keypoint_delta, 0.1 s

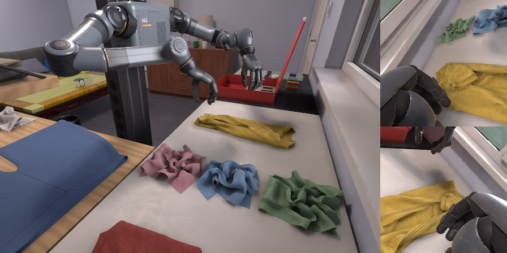R 53 290 782, 0 100 1, 100 0 -2, 31, tips 17 24 123, 26 71 125, 6 71 125, -15 71 121. L 265 276 923, -1 100 0, -37 0 93, 31, tips 17 -23 124, 26 -70 124, 6 -71 125, -15 -71 121. Base. Camera 1199, 0 47 88, 100 0 0

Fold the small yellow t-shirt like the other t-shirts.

R500500500495499500504499500t500500500i500500500m500499500r500500500 L500500500498499504502499496t501500500i500500500m500501500r500500500 B500500500
